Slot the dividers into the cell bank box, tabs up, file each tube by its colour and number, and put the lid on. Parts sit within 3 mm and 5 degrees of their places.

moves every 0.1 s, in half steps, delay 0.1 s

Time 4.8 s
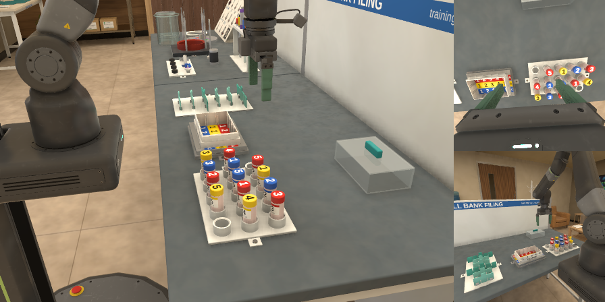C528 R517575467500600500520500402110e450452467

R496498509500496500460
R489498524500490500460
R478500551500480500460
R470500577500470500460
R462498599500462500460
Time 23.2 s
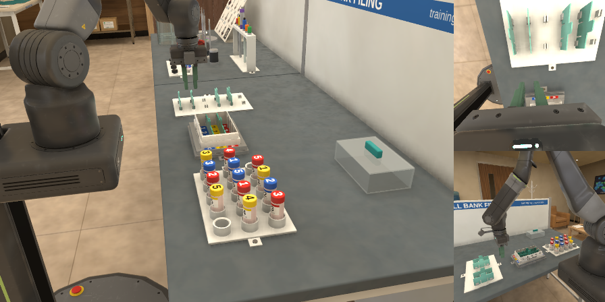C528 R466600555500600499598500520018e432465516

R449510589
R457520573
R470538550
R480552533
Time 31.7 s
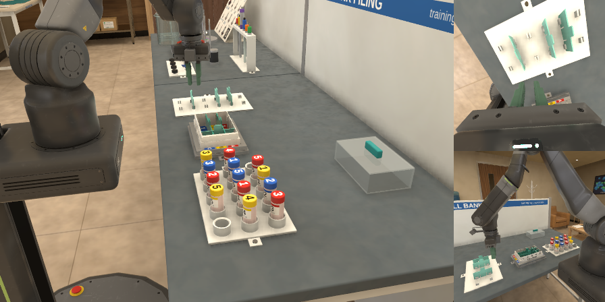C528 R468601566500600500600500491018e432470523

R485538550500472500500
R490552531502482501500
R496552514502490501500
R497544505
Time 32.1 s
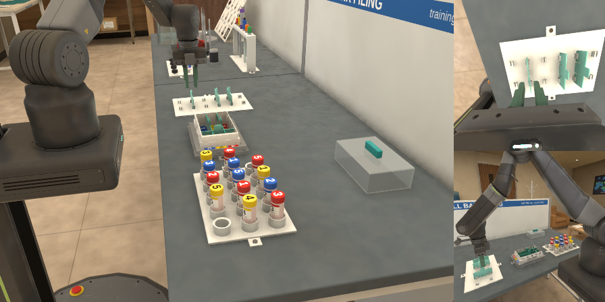C528 R464609581500600499598500519018e431479532

R498530499
R499516497
R499506497
hold
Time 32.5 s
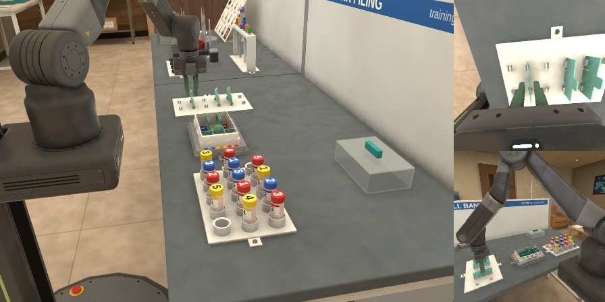C528 R463616582500600500598500520018e431483536

hold
hold
R499498497500500500482
hold
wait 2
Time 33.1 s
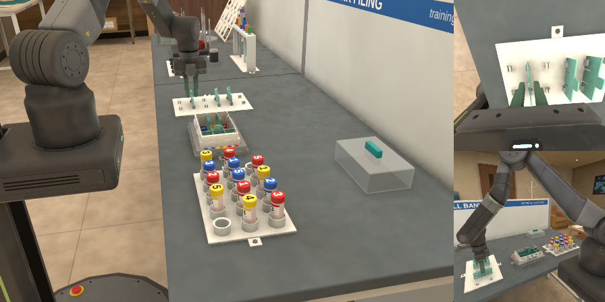C528 R463617582500600500598500520016e432484536

hold
hold
R499490497
R499478497
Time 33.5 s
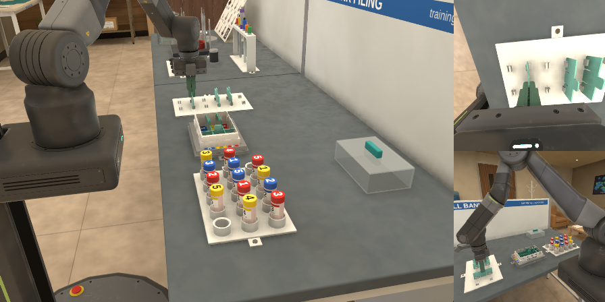C528 R463617582500600500598500520001e432484536

R499456497
R500428496
R505416485500508500500
R511422463500522500500
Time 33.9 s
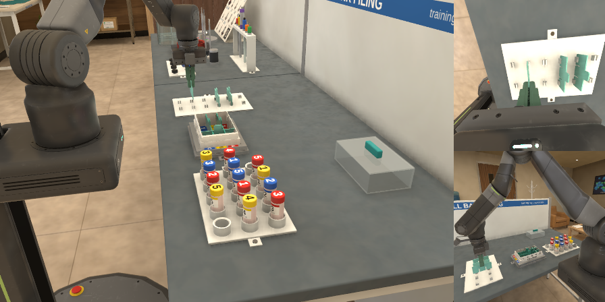C528 R463605581500600500598500520001e430478532

R521444437500538500500
R529468410497552501500
R535486393496562503500
R537496385496568503500
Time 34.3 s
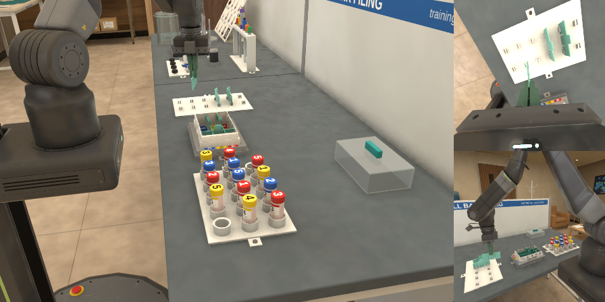C528 R469595566499600499599501488001e431467520

R537500380497568501500
R538498383497568501500
R538498383497570501500
R539500381496570503500
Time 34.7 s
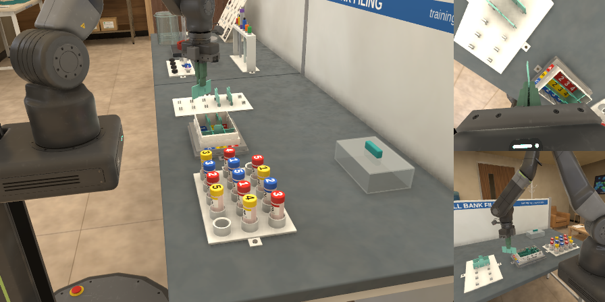C528 R477595541497600499580502440001e437461508

R537498385496568503500
R533498392497564501500
R529498405497554501500
R525500423497544501500
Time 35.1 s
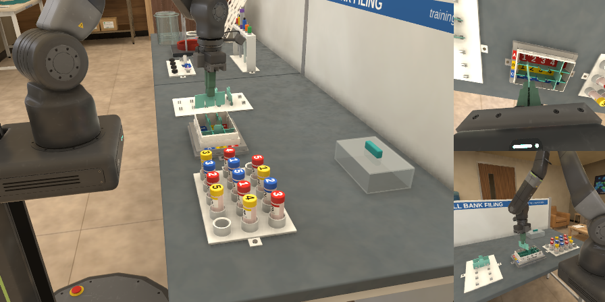C528 R485595517495600499541502409001e444458496

R517502446497532501500
R509504467498520499500
R504514482498510499500
R502526492
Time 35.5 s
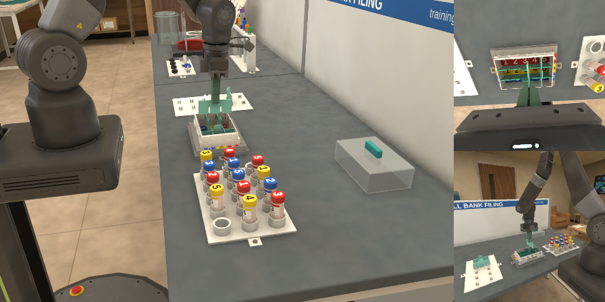C528 R489596507494600499521501402001e447457491

R499530497
R498522499
R498512499
hold
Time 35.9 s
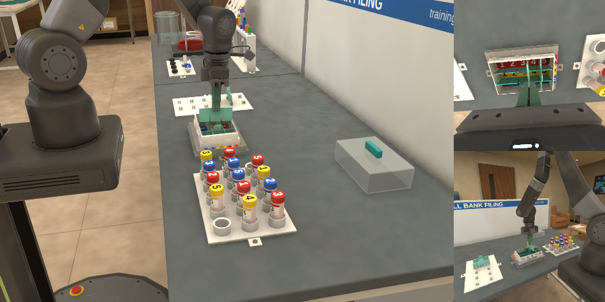C528 R489601506494600499520500402001e451460494

hold
hold
R498506499
R498514499
R500514500
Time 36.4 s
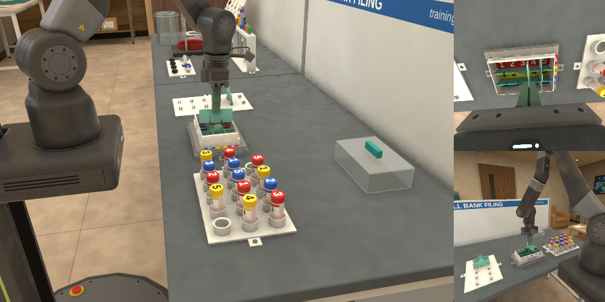C528 R489602506494600499520500402001e452461494

R501510498
R499510497502500496500
R496512498501500494500
R495518497502500492500
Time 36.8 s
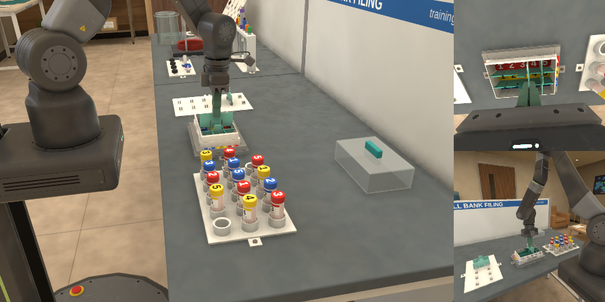C528 R489605506495600499520500402001e454463496

R495528497502500492500
R496532498501500494500
R498530499
R498522499
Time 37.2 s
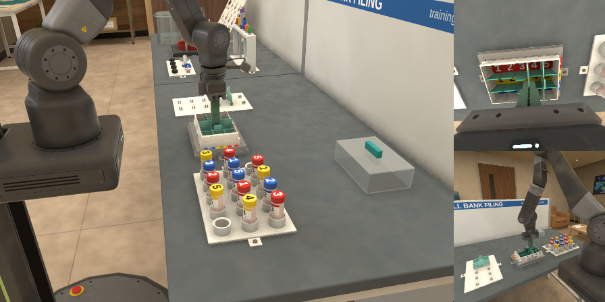C528 R488610506500600500521500402001e456466500

R499514497
hold
hold
R498502499500500500517
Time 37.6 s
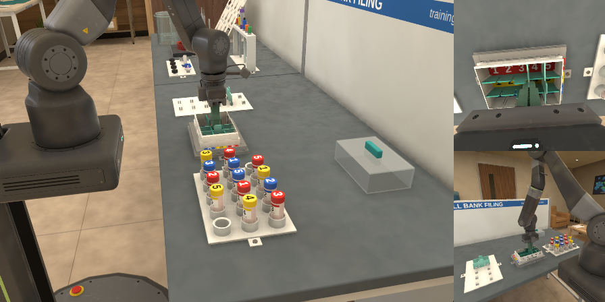C528 R488614506500600500521500402001e458468501

hold
hold
hold
hold
hold
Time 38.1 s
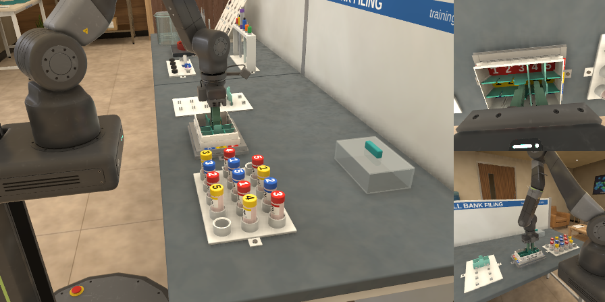C528 R488615506500600500521500402018e458468502

R499494497
R499482497
R498468499
R498448508501496498500
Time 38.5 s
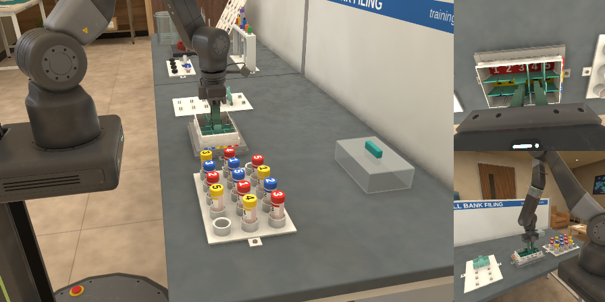C528 R488612506500600500521500402018e457467501

R499438522501486498500
R496450551500470500500
R495472580499454502500
R496488607500442500500
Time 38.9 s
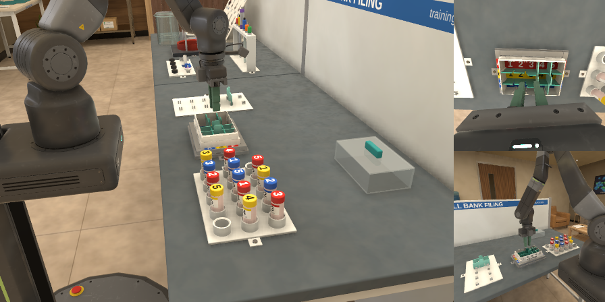C528 R488601514501600500536500407018e449461497

R496496620500432500500
R496498626500428500500
R496500626502428501500
R495500624502430501500
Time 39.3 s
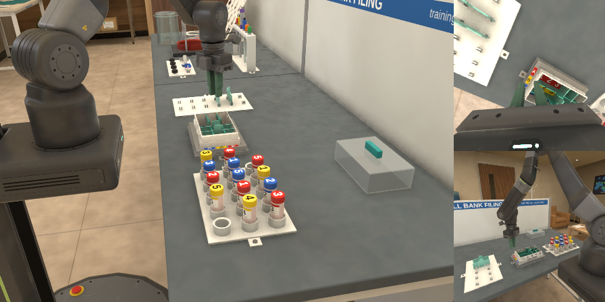C528 R487601541501600499577499436018e445465508

R495498624502430501500
R496498622500430500500
R495500617500434500500
R496508602502442501500
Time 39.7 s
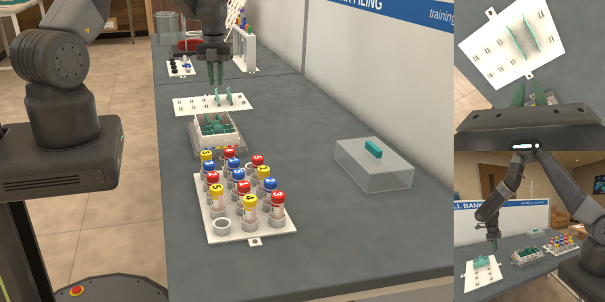C528 R486601568500600499599500484018e443473521

R496518584503450499500
R498536561503464499500
R497550539502476501500
R499554517500488500500
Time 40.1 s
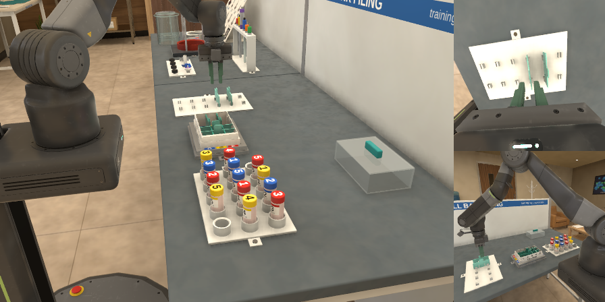C528 R485607585500600500599500517018e442483531

R499548506
R499532502503500499500
R499516497
R497504496
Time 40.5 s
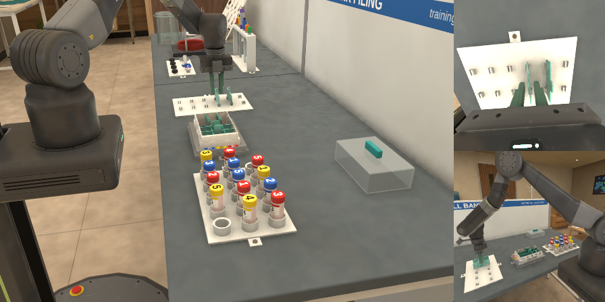C528 R485616587500600500598500520018e444491537

R499500497
hold
hold
R499498497500500500482
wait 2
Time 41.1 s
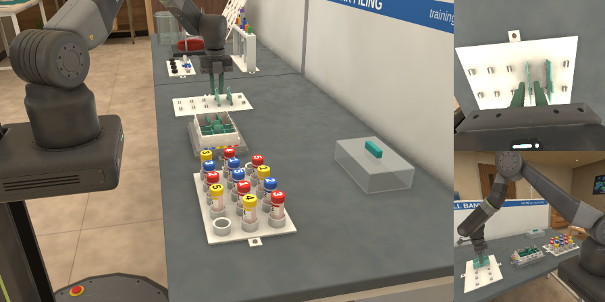C528 R485617586500600500598500520018e444491537

hold
hold
R498498499
R498496499
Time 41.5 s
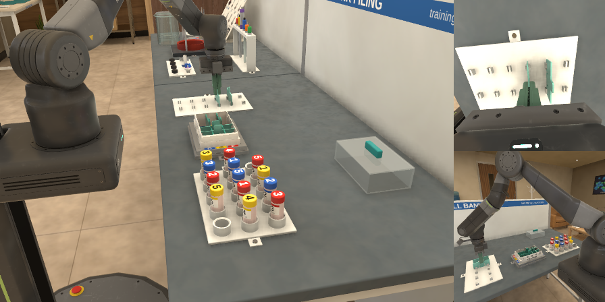C528 R485617586500600500598500520001e444491537

R498484499
R499464497
R498436495500502500500
R499414488500506500500
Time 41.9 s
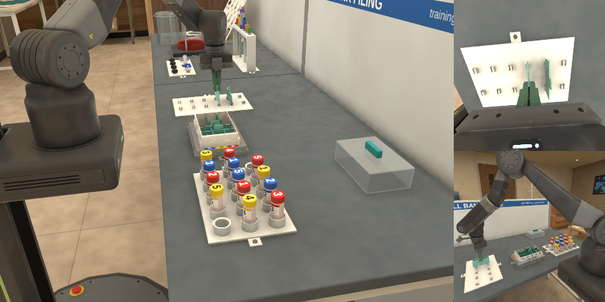C528 R485612586500600500598500520001e443489535

R500416467500520500500
R500434438497536501500
R502462408497554501500
R500482387497568501500
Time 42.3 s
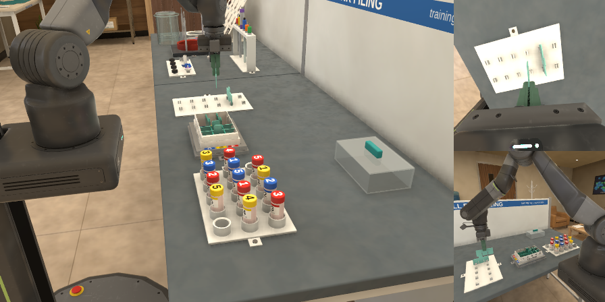C528 R486596577500600499600500500001e441477526

R499494376496576503500
R501498372496578503500
R502498370496580503500
R501498372496580503500
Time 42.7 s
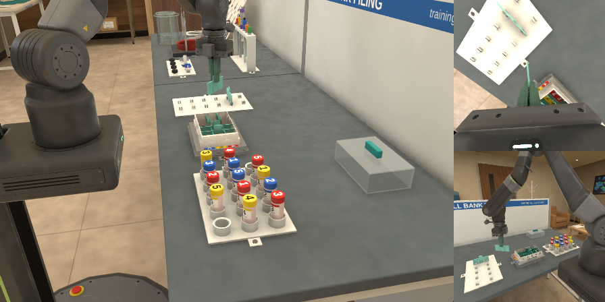C528 R486595550497600498584501446001e442467513

R501498377496576503500
R501498385497572501500
R501498401497562501500
R501500419497548501500
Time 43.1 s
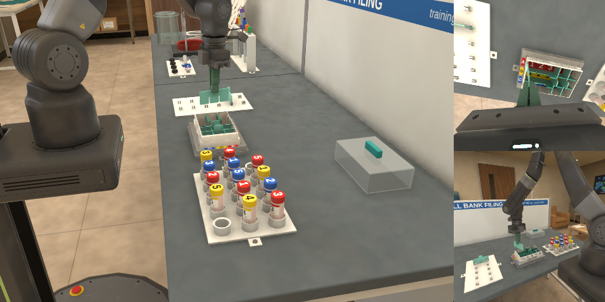C528 R487595525495600499542501409001e444460500

R500502445497534501500
R498506466497520501500
R499520484498510499500
R499532493
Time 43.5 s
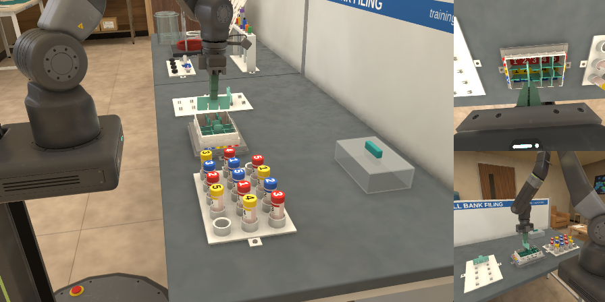C528 R487596514494600499521500402001e446458495

R499528497500500500500
R500518500
hold
hold
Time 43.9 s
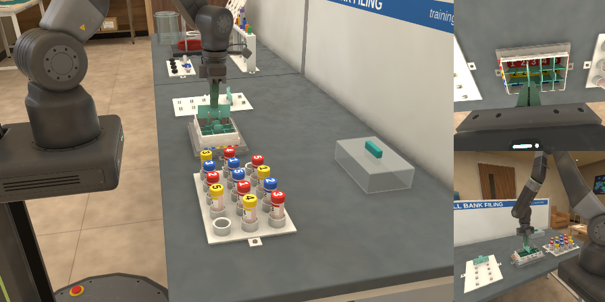C528 R487601514494600499520500402001e450461498

hold
hold
R497508496
R497516496
R499514497
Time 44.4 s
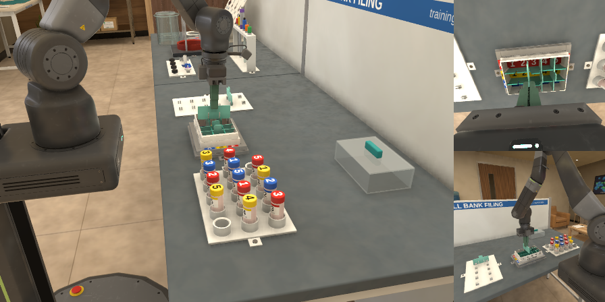C528 R487603514494600499520500402001e450462498

R500508500
R500508500502500496500
R496512498503500495500
R495520497502500492500
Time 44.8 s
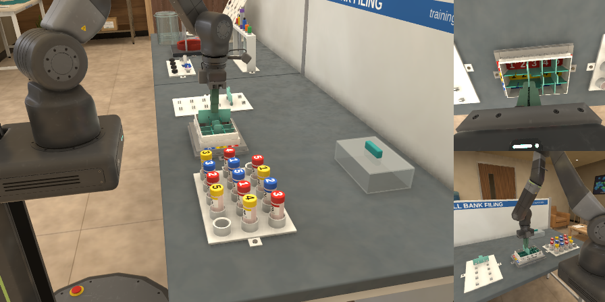C528 R487605514496600499520500402001e452463500

R495528497502500492500
R496532498501500494500
R499530497
R498522499
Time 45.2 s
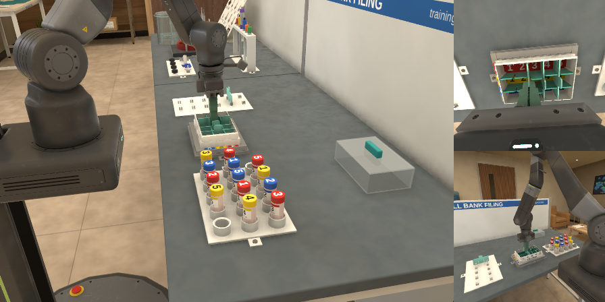C528 R486611514500600500520500402001e453466504

R498514499
hold
hold
R499502497500500500517
hold
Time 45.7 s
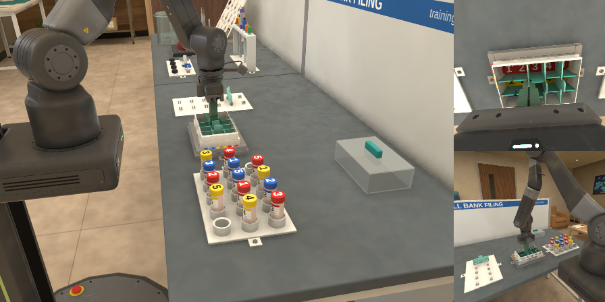C528 R486614514501600500520500402001e455469506

hold
hold
R499496497
R498484499
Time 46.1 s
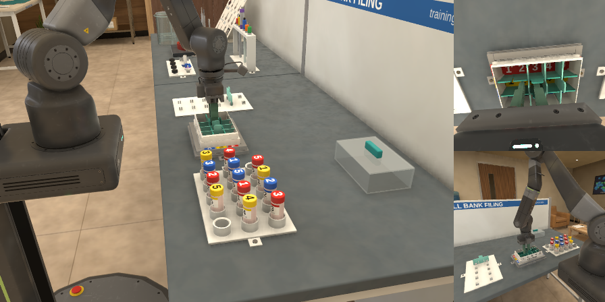C528 R487615514500600500520500402018e455469506

R498468499
R499450506500494500500
R500438518500488500500
R505448545500472500500
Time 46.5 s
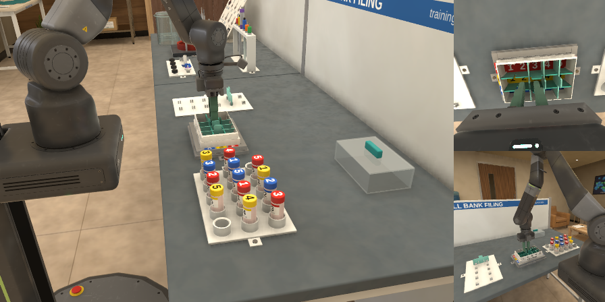C528 R486610514500600500521500402018e452465502

R509468570500456500500
R514488597500442500500
R515496613500432500500
R516500620500426500500
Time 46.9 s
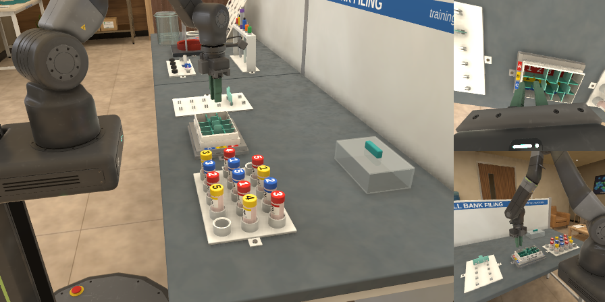C528 R488601529501600500550500414018e446463505

R514500620500426500500
R514498620502426501500
R515498618502428501500
R517498614500430500500
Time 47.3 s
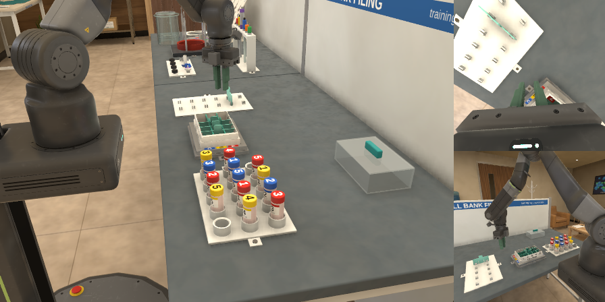C528 R492601556500600500588500453018e446471517

R515502609501432498500
R511510594503440499500
R508520577502452501500
R507538554502466501500
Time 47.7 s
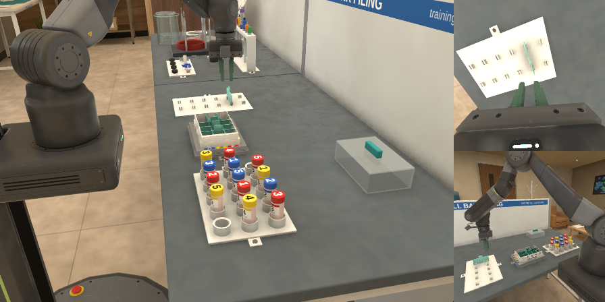C528 R495602580500600500600500502018e447483528

R504552533501478498500
R501552516501490498500
R500542504
R498528499502500501500
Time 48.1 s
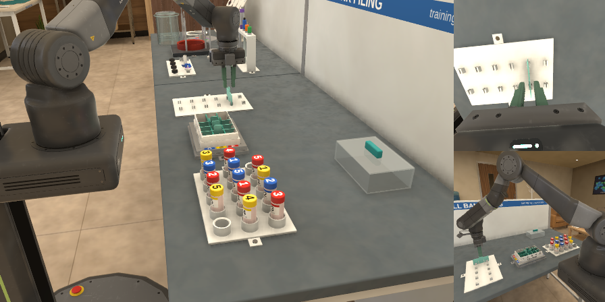C528 R496612589500600500598500520018e449493536

R499516497
R499506497
hold
hold
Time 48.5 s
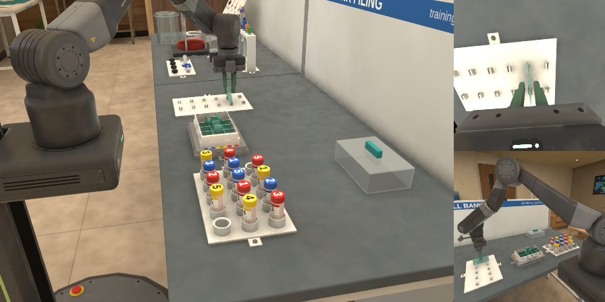C528 R496617589500600500598500520018e450496537

R499496497500500500482
hold
hold
hold
hold
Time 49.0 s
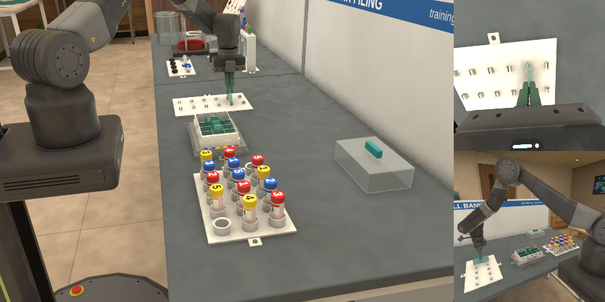C528 R496616589500600500598500520002e450496537

hold
R498496499
R498484499
R497464496
R498436495
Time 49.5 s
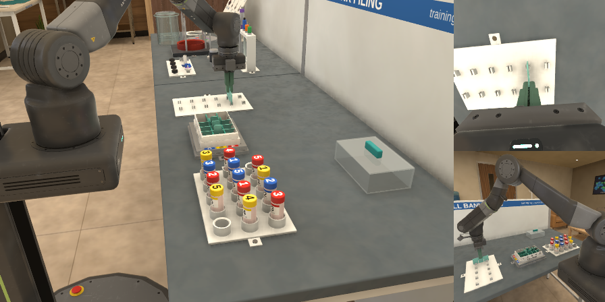C528 R496614589500600500598500520001e450495537

R498416490501506498500
R495418469500520500500
R489434444499536502500
R485460415497554501500
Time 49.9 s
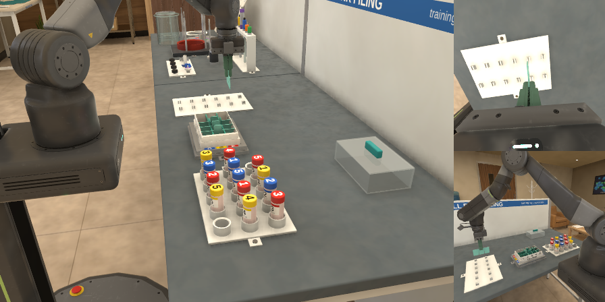C528 R496598584500600500600500510001e447485530

R481482396496570503500
R480494384496576503500
R480498382496578503500
R480498382496580503500
